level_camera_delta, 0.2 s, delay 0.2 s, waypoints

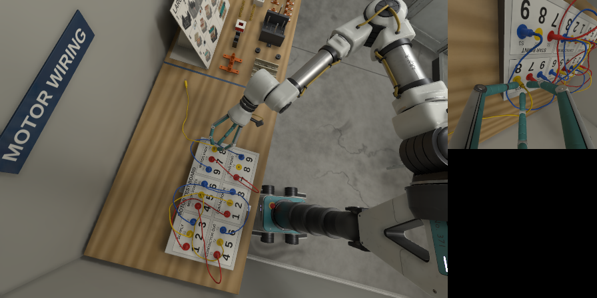R 64 762 210, -41 80 -45, -53 -60 -59, 20, tips 0 -16 199, 15 9 200, -14 9 200. Base. Camera 847, 11 96 24, 99 -12 0

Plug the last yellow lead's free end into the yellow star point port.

R513456522500500500499t500500500i500500500m500500500 B500500500
